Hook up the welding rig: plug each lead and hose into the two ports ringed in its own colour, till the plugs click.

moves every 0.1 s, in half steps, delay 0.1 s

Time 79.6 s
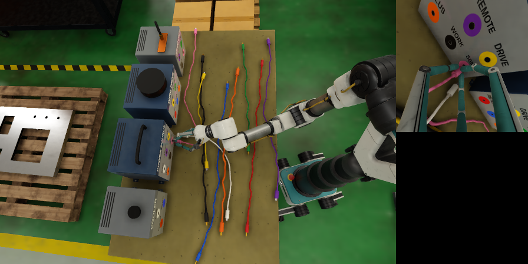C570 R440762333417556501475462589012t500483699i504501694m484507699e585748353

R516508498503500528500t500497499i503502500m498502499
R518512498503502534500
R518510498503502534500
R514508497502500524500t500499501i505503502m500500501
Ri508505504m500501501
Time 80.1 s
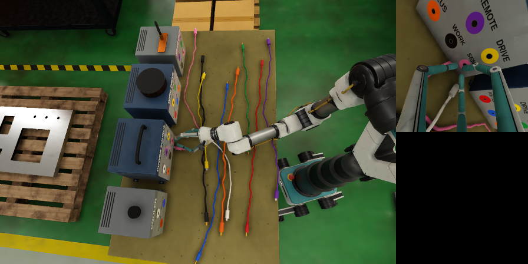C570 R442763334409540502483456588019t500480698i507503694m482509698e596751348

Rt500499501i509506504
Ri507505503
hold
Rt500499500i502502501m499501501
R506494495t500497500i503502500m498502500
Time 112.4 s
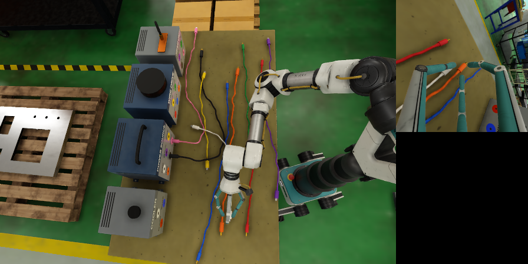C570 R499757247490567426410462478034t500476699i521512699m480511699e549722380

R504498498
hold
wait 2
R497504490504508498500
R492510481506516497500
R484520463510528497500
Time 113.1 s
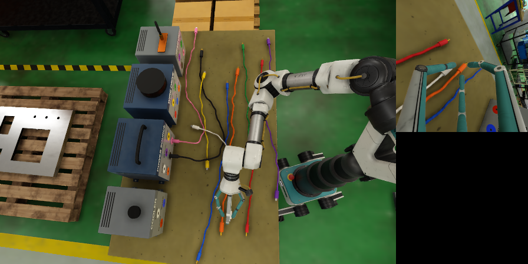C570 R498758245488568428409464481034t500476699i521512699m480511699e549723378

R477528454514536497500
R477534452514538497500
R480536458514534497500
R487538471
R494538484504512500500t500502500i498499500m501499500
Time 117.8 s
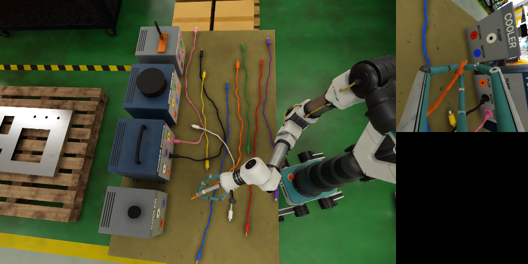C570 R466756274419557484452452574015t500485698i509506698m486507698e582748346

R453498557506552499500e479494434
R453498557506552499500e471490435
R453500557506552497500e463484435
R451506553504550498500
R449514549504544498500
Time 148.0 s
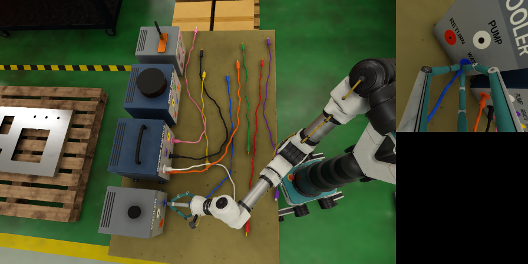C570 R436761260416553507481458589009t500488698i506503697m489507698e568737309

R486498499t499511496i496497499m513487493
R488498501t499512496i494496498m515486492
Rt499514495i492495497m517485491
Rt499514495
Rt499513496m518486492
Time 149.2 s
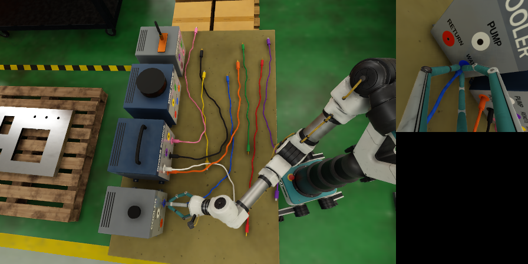C570 R435761260415553507481458589008t500488698i505503697m488507698e567736309

Rt500498500i501501500
Rt500498500i502501500m498500500
Rt500498500i503501500m498500500
Rt500496500i504502500m497501500
Rt500497500
Ri505503501
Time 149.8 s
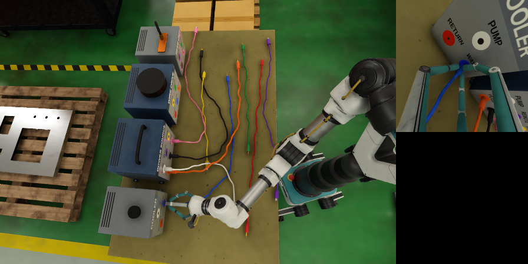C570 R435761260415553507481458589018t500482698i510505697m484508699e567736309

Rt500498501i506504502m500501500
R504498500500500502500i506504502m500501500
R504498500500500504500t500498501m499501501
R504502500501500510500i503502501
R504508502502500518500
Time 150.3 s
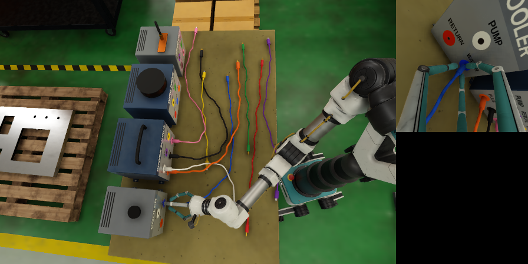C570 R435761260415552507482458589026t500480699i516509699m483510699e568737310

R506514501503500526500t500502500i498499500m502499500
R506512499503500526500t500508500i493496500m508496500
R506508497502500520500t500502499i497499499m503498499
Rt500508497i490494496m511494496
Rt500503500i500500501m503498500
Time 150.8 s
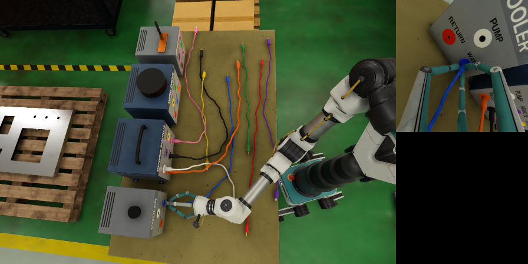C570 R435763261408538508489454588015t500485698i512507698m488506698e569739314

Rt500502501i502501501m502499501
R502496500t500501500i495497499m504498499
R498494500t500508496i484491493m514492493
R494492501t500513494i481489492m518489491
R492492499i483491493
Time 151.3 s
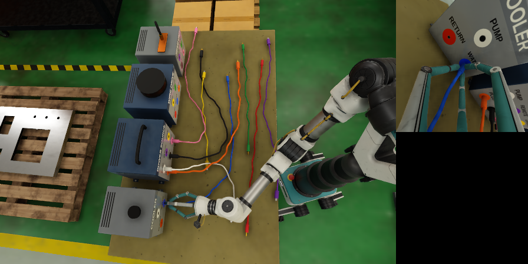C570 R435763261408538508489454588011t500487698i511506698m490505698e569739314

R488494499m518491492
R482494500t500514495i482490493m520489491
R478496502m521489491
R476496502i484489493m522489490
R476496502t500514495
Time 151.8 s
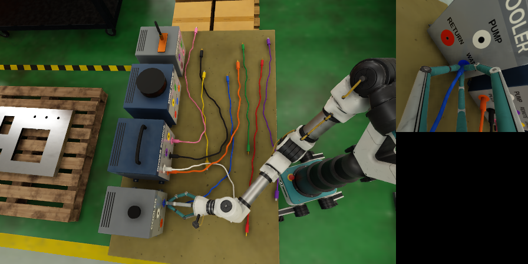C570 R433762261408538508489454588009t500488697i509506697m490504698e567738314

hold
Ri482488492m521490491
hold
hold
R488498501
R492498501
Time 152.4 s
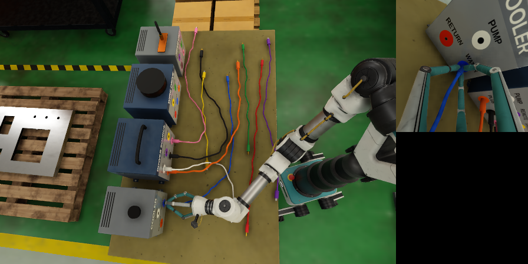C570 R433762261408538508489454588009t500488697i508506697m489503697e567738313

R498500500
R502498500t500511497i487491495m517493494
R506496499t500504499i495497498m506497498
R508492499t500499500i500500499m499500500
R514480497t500499500i501501500m499500500
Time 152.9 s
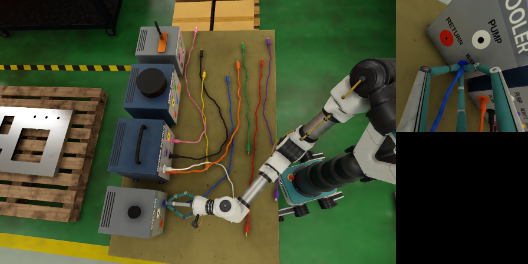C570 R433762261408538508489454588012t500486698i509506697m488504698e568738314

R524466496500498500500t500499500i501501500m498501500e511506507
R540458496500492498500t500499499i502501500
R556458498500484496500t500496500i506503501m496503500
R570472501501472492500t500494501i507504502m495505501
R581484502501464490500t500494502i507504502m495505501
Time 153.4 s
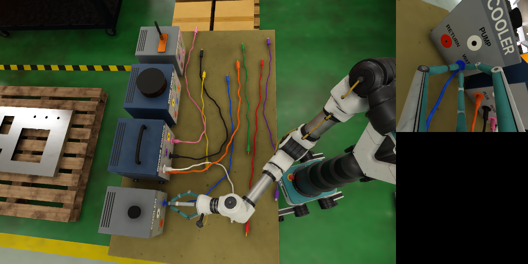C570 R442756260409541499478454586026t500480698i516510698m482508699e574742318

R589492503501456490500i505502501m497504500e555538585
R593494503501454490500t500498501i503501501m499502501e546532598
R595496501503452490500e533524607
R595498501505452487500t500499500i501500500e523514608
R594498499505452487500i501500500e511506611
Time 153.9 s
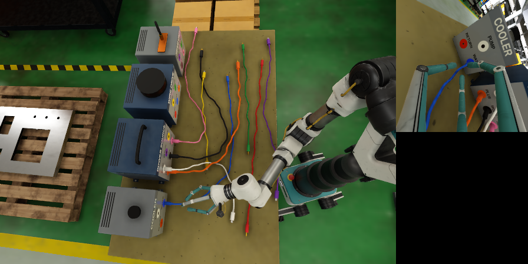C570 R460756259416547474452456576033t500477700i520511700m480511700e583748337

R592498499505452487500
R592500499505450489500
R592498499507450489500
R592500499507450489500
R592498499509452489500e469468608
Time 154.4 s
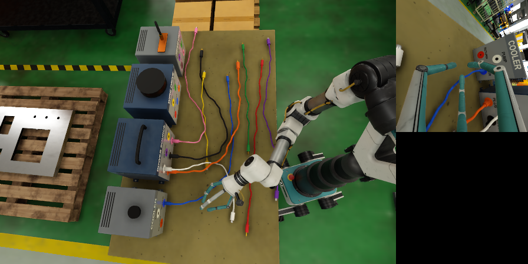C570 R479756258433555450426458553033t500477699i520511699m480511700e583747359

R590500499509452489500
R590498497509452491500
R590500497509450491500
R588498495511450491500
R586498495511452493500
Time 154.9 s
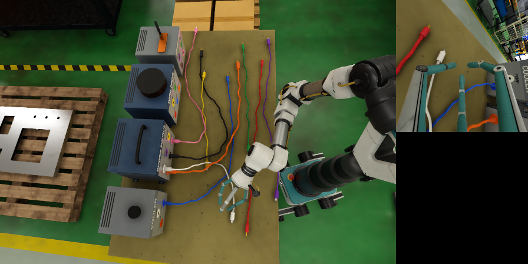C570 R501757256459563434410461518033t500477699i520511699m480511700e576739377

R580498496511456493500
R566500497508464495500
R548498497506474495500
R530498497504484498500
hold
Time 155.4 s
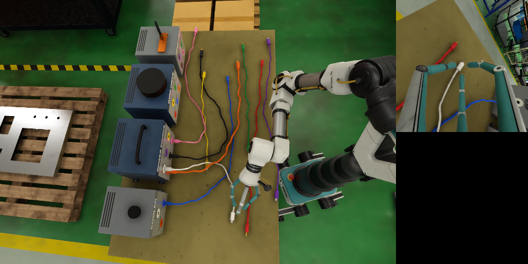C570 R512757256475567430407463498033t500477699i520511699m480511700e570733385

hold
hold
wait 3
R500498498
hold
hold
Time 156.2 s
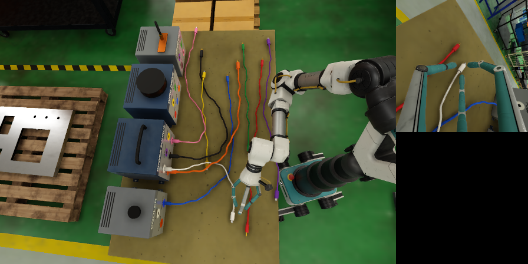C570 R513758255476567430407463497033t500477699i520511699m480511700e569732385

hold
hold
R493506491494496503500
R482516484488490503500
R465532475479484506500
R455540472473480507500
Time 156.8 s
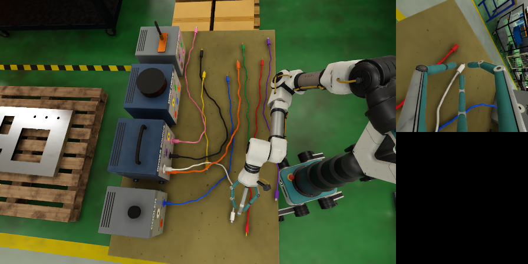C570 R510760253478563426408462495033t500477699i520511699m480511700e569732385

R459544476475484507500
R470542483482488506500
R487540487
R495536490t500503500i498499500m503498499
R501528494t500505500i496498500m505497499
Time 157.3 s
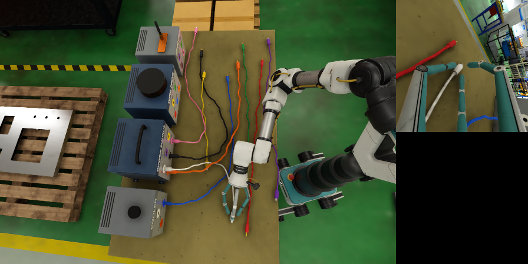C570 R505768249483553417410458492032t500477699i520511699m481511700e567731386

R502518496i496498500m505497500
R502512498t500505500i496498500m504498500
Rt500505500i496498500m504498500
R502504500500500500500t500501500i499499500m502499500
Rt500504498i493496497m508494497
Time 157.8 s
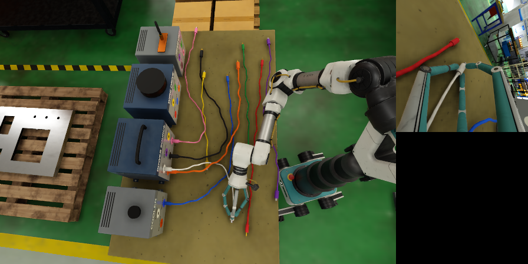C570 R504771248483553417410458492019t500485699i514508699m487509700e567731385

Rt500509496i486492494m515490493
Rt500513495i483490493m518488492
R502498500i488493495m516488493
R502492500m515487493
R504478498m514486493
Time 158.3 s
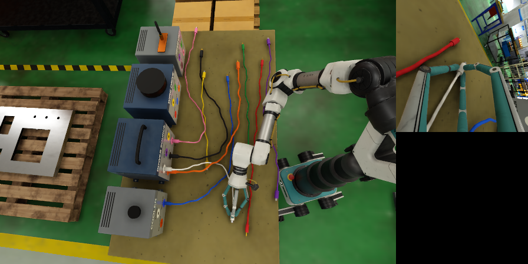C570 R504771249483553417410458492012t500486698i509505697m490509698e567731385

R504462498t500510497i491496497m511488495
R502440498t500507498i494498498m508489496
R502426500
R502426498t500508498
R504438498i495497499
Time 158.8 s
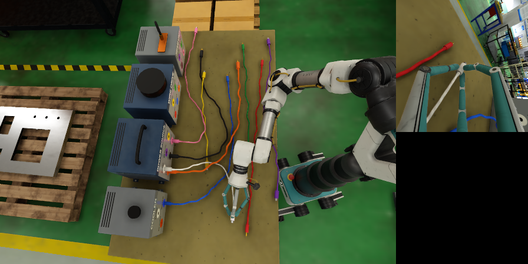C570 R504759249483553417410458492013t500485699i508505697m488507699e565729386

R504460498
hold
hold
hold
R502496498t500509497i495497498m509489496
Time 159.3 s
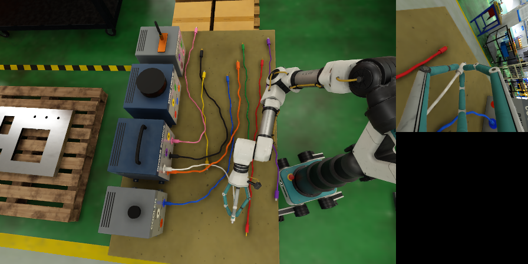C570 R505755249483553417410458492013t500485699i508505697m488507699e564728386

hold
R498496498500502500500
R494496499500508500500
R484494498500518502500
R472490497500528502500
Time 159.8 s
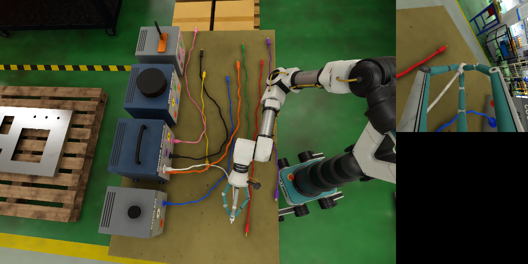C570 R502755249478553418410458497013t500485699i508505697m487506699e565730385

R461486494500538502500
R453486495500544502500
R447484495500548502500i497497498m510489495e547552427
R445482495500550502500
R445482495500550502500
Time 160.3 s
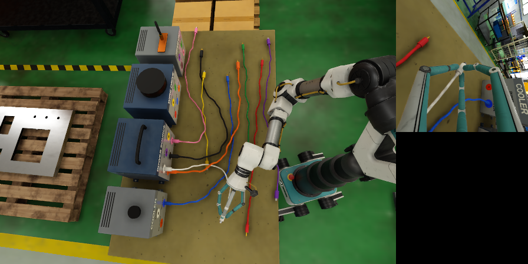C570 R492752248457553427412457521013t500485699i508504697m487506699e574740372

R445484493500550502500t500510497m511489495
R445484493500550502500i497497499m510489495
R445484491500550502500t500511496i495496498m512488494
R443482492500550502500t500512496i493495497m514487493
R443484492500550502500t500510497i498497499m510489495
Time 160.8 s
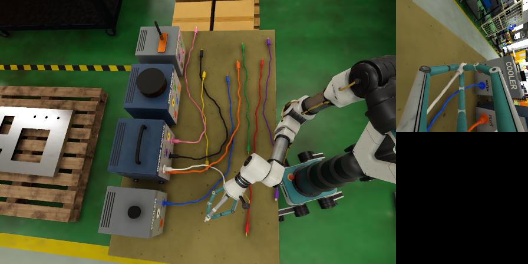C570 R477749249432552448427457552012t500485698i508504697m488506699e581747350

R443482492502550502500t500511496i496496498m512488494e509504385
R443482492502550502500t500509497i498497499m510489495e499496388
R443482490502550502500e491488388
R443484490500550502500e487480391
R443482490500550502500e479472394
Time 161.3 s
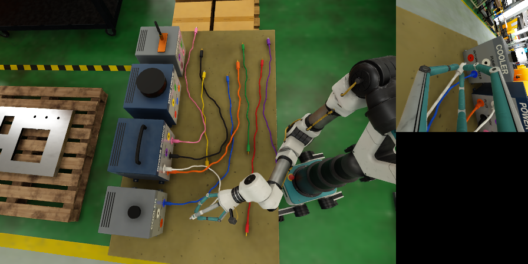C570 R465747249419552472447456572013t500485698i508504697m487506699e581747327

R443482490502550502500e470464397
R441482490502550502500e460458401
R440482488502548502500e447450411
R441484490500544502500e431446431
R439486492500538502500t499510497i499498500e426444447
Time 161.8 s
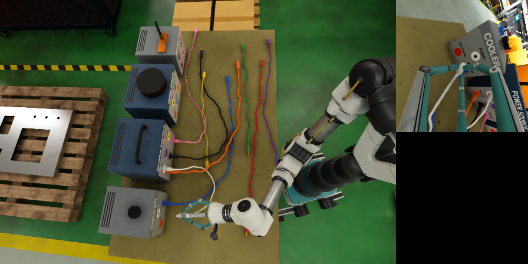C570 R452744249414552502474455585013t500485698i508504697m487506699e573738307

R439492496500530500500e432448461
R444498500500518500500
R452500503500510500500
R464502504
R478500502
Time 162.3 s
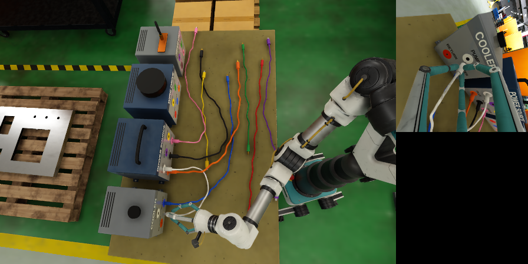C570 R440743250415551514487455588013t500485698i509504697m488506699e562730302

hold
hold
hold
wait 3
R498498498
R492498499
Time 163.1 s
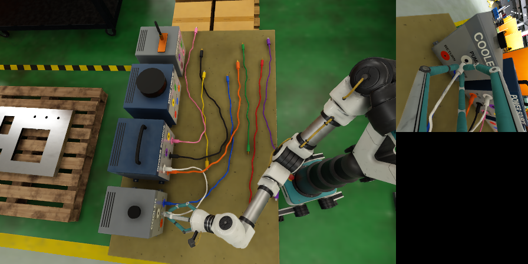C570 R439744250415551514487455588013t500485698i509504697m488506699e561729302

R486498499
R484498502
R486498501
R488498501
R490496499500500498500
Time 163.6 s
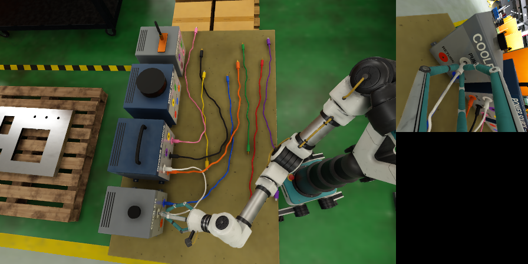C570 R435744250415552514487455588013t500485698i509504697m487506699e559728302

R490496499502502496500
R486494499t499511497i498497499m512488494
R484496500t499512496i496495498m514487493
R482498502t499514495i494494497m516486492
R480498504t499514495i494494497
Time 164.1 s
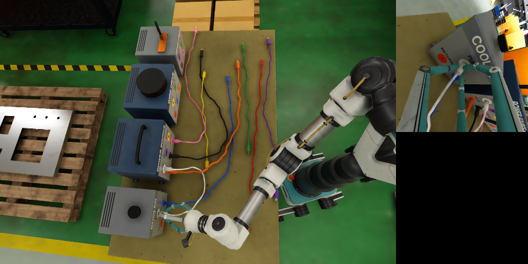C570 R434744250417553515487454588012t500484698i508504696m487505699e557726300

R480498504t499513496
R480498504t499513496i495494498
hold
Rt499514496i496495499m517488493
hold
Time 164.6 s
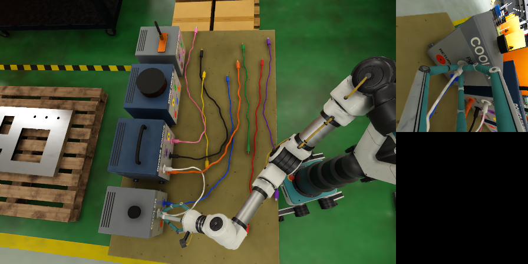C570 R432743250417553515487454588012t500484698i507503695m486505698e556725300

hold
R492500501
R494498501t499511497i498496500m513491495
R498498500t500504499i499499500m505497499
R502496498t500499500i501500500m499500500
R506492499t500499500i501501500m499500500
R510484499t500498500i502501500m499500500
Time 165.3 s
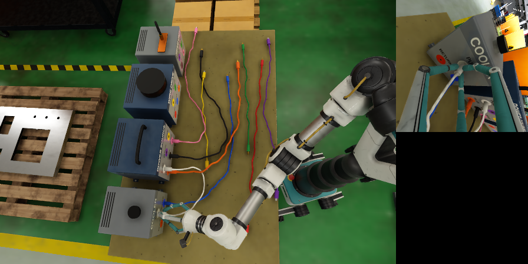C570 R432743250417553515487454588016t500482699i508504696m484506699e556725299

R520472498500498500500t500498500i503501500m499501500
R532462499500496500500t500497500i503501500m498501500e502510516
R550466499500486498500t500498500i503502501m498502500e506526540
R566476499500476498500i506504502m498503500e520542556
R583496502500466496500t500499500i507505502m498503500e541558568
